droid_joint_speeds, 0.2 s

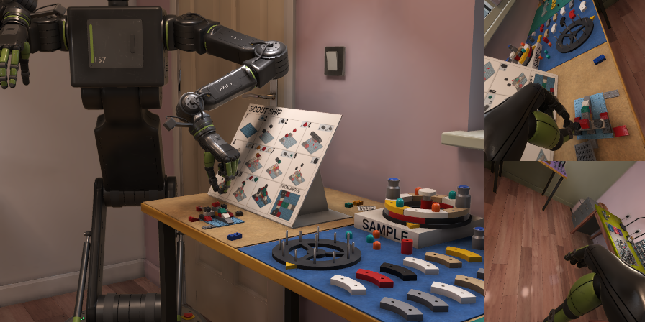R joints 75 43 -57 117 -125 99 -120, 493 -165 352, 0 0 -100, 100 0 0, 96, tips 15 -12 123, 21 106 124, 4 106 125, -13 107 122, -28 104 102. L joints 68 52 -101 106 36 -87 120, 451 312 79, -5 1 -100, -59 -81 2, 3, tips 16 -34 124, 16 -60 125, 7 -44 65, -10 -42 57, -21 -41 52. Torso joints 474. Base. Camera 1983 328 416, -98 2 -17, 3 100 -1

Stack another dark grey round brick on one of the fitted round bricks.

[0.00, 0.00, 0.00, 0.00, 0.00, 0.00, 0.00, 0.00, 0.000, 0.000, 0.000, 0.000, 0.000, 0.000, 0.000, 0.000, 0.000, 0.000, 0.000, 0.000, 0.000, 0.000, 0.000, -0.12, -0.04, -0.06, -0.11, -0.18, 0.11, 0.01, 1.00, 0.005, -0.006, 0.003, -0.004, 0.001, -0.003, 0.000, -0.005, -0.006, -0.004, -0.005, -0.004, 0.000, 0.000, 0.000, 0.000, 0.000, 0.000, 0.00]
